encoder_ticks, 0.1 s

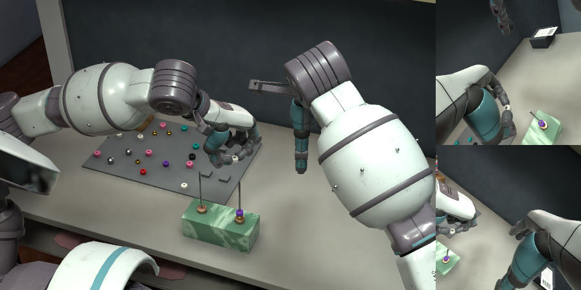R joints 97 78 -23 125 -99 97 -140, 590 -404 306, 0 0 -100, 100 0 0, 119, tips 21 -14 152, 30 130 154, 6 130 155. L joints 119 9 -67 109 58 -91 52, 629 -246 196, 2 -1 -100, -77 64 -2, 2, tips 24 -42 133, 27 -73 135, 9 -55 81. Torso joints 271. Base. Camera -406 -519 1071, 76 22 -61, 26 -96 -3
3148,2932,1791,3475,926,3157,450,119,21,-14,152,30,130,154,6,130,155,3397,2152,1282,3293,2702,1017,2640,2,24,-42,133,27,-73,135,9,-55,81,271,0,0,2048

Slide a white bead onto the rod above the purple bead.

3147,2933,1791,3475,925,3155,451,119,21,-14,152,30,130,154,6,130,155,3394,2130,1267,3316,2687,1004,2681,1,25,-45,132,28,-71,134,9,-55,81,272,0,0,2048
